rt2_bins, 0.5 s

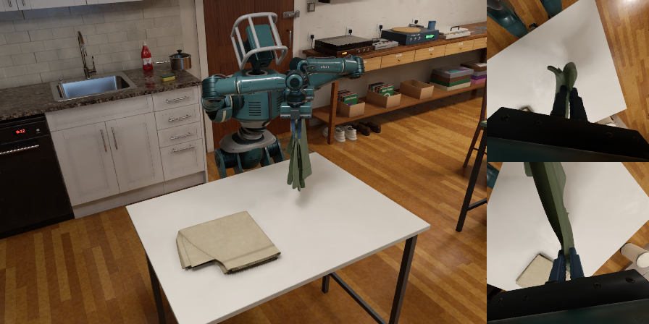R 499 -77 1115, 5 5 -100, 62 78 7, 8. L 342 43 1114, 5 6 -100, 64 77 7, 8. Base. Camera 1622 -822 1722, -80 37 -47, 44 90 -3

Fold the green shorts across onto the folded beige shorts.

0 110 117 130 139 119 68 241 144 147 130 139 119 68 243 128 128 128
